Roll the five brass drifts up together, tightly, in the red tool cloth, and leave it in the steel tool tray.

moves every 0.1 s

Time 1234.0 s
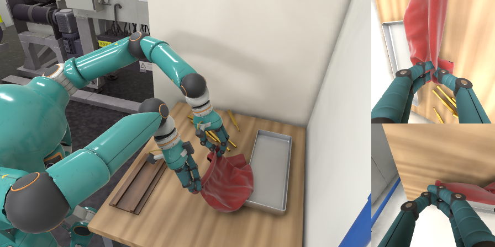C537 R504645371542589483516511598000t500507641i512497645m488495644e440592316 L526650412536592486414538535000t500505645i512496647m488496647e461590480

R481514500502500506500e496500494 L484510498502500506500
R481513500502500505500 L485510499502500506500
R481513500502500505500t500513491 L485510499503500507500
R481514500503500506500 L485510498503500506500
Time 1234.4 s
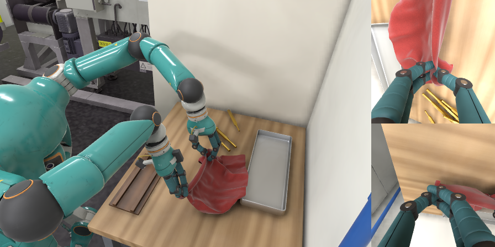C537 R495651371535593486515510598000t500506641i512497645m488495644e439592313 L519654412527596489411529536000t500505645i512496647m488496647e461590479

R481514500503500506500 L485510499502500506500
R481513500502500506500 L485510499502500506500
R481513500502500506500 L485510499502500506500
R482514500502500506500 L485511498503500506500
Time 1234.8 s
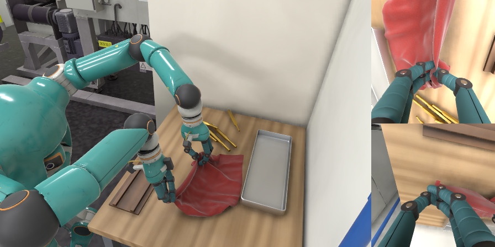C537 R486657371527596489514507599000t500506641i512497645m488495644e437595310 L512659411518598492409519537000t500505645i512496647m488496647e462592478

R486515499502500505500 L489511498503500506500
R491515498502500505500 L493512498502500507500
R495515498502500504500 L497512498502500506500
R498514498501500504500 L498511498502500505500
